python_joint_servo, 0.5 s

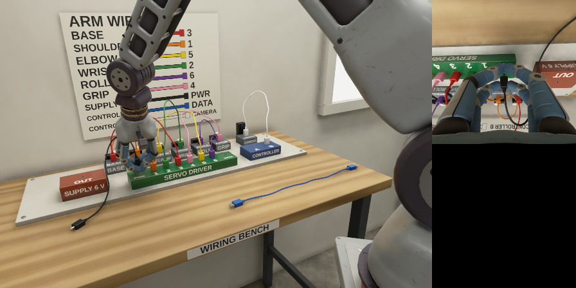R joints 23 34 103 -21 27 -45, 858 -280 82, 21 -26 -94, 77 64 -1, 0, tips 18 -4 145, 18 6 145, -18 12 146, -18 -13 146. Torso joints 380. Camera 481 345 376, 24 -91 -34, -97 -24 -4
arm.servo_j([0.395, 0.597, 1.800, -0.367, 0.470, -0.785])
arm.gripper.move(0.000)
arm.move_thumb(0.018, -0.004, 0.145)
arm.move_index(0.018, 0.006, 0.145)
arm.move_middle(-0.018, 0.012, 0.146)
arm.move_ring(-0.018, -0.013, 0.146)
torso.move(0.380)

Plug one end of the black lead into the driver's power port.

arm.servo_j([0.400, 0.621, 1.777, -0.380, 0.460, -0.778])
arm.move_thumb(0.018, 0.023, 0.127)
arm.move_index(0.018, -0.031, 0.117)
arm.move_middle(-0.018, -0.029, 0.118)
arm.move_ring(-0.018, 0.028, 0.119)
